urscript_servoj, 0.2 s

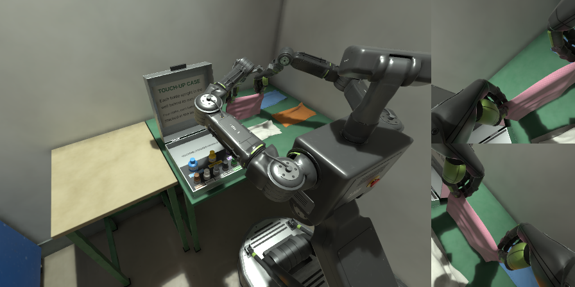R joints 96 37 -80 82 81 -74 26, 592 -149 951, -9 0 -100, 93 36 -8, 0, tips 15 44 121, 21 57 124, 4 61 124, -13 57 122, -28 59 109. L joints 102 15 -89 76 70 -85 62, 589 36 951, -9 7 -99, -100 -4 9, 0, tips 16 -45 122, 21 -59 124, 5 -58 124, -12 -56 122, -28 -58 109. Torso joints 295. Base. Camera -174 530 1497, 65 -34 -68, -47 -88 -1
servoj([1.6770, 0.6380, -1.4029, 1.4382, 1.4063, -1.2884, 0.4571]) # right
rq_move(255) # right
set_thumb([0.015, 0.044, 0.121]) # right
set_index([0.021, 0.057, 0.124]) # right
set_middle([0.004, 0.061, 0.124]) # right
set_ring([-0.013, 0.057, 0.122]) # right
set_little([-0.028, 0.059, 0.109]) # right
servoj([1.7818, 0.2622, -1.5535, 1.3280, 1.2237, -1.4866, 1.0823]) # left
rq_move(255) # left
set_thumb([0.016, -0.045, 0.122]) # left
set_index([0.021, -0.059, 0.124]) # left
set_middle([0.005, -0.058, 0.124]) # left
set_ring([-0.012, -0.056, 0.122]) # left
set_little([-0.028, -0.058, 0.109]) # left
set_torso([0.295])
set_base([0.000, 0.000, 0.0000])

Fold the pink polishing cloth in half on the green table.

set_thumb([0.016, 0.046, 0.121]) # right
set_index([0.021, 0.055, 0.124]) # right
servoj([1.7834, 0.2622, -1.5523, 1.3317, 1.2246, -1.4894, 1.0848]) # left
set_thumb([0.016, -0.047, 0.121]) # left
set_index([0.021, -0.056, 0.123]) # left
set_base([0.000, 0.000, 0.0001])
